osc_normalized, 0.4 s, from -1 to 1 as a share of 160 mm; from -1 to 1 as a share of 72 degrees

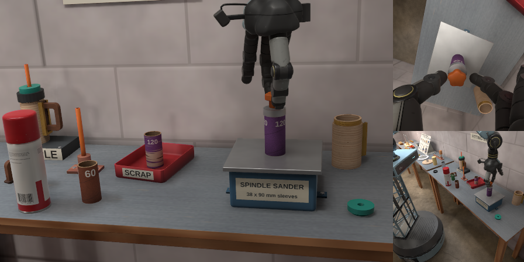R 801 3 201, 0 -1 -100, 45 89 -1, 42, tips 0 -34 176, 30 115 165, 0 31 178, -30 125 157. Base. Camera 216 -708 424, 48 82 -30, 85 -52 -6

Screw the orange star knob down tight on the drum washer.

[-0.004, -0.001, -0.005, 0.005, 0.002, 0.597, 0.45, 0.000, 0.000, 0.000, 0.000, 0.006, -0.001, 0.000, 0.000, 0.000, 0.000, 0.000, 0.000, 0.000, 0.000, 0.000]
